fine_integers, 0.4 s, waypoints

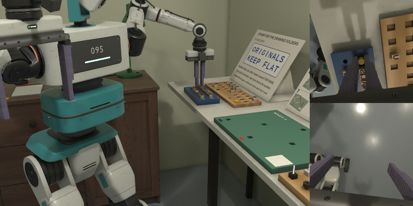R 417 -345 287, 0 0 -100, 0 -100 0, 128. L 72 642 44, 0 1 -100, 57 82 1, 14. Base. Camera 1031 -629 500, -67 67 -33, 71 70 -3
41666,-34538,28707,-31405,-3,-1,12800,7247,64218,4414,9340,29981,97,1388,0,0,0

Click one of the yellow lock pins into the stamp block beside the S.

41679,-34445,28739,-31416,-3,1,12800,7248,64225,3555,9346,29986,47,0,-1,-6,1
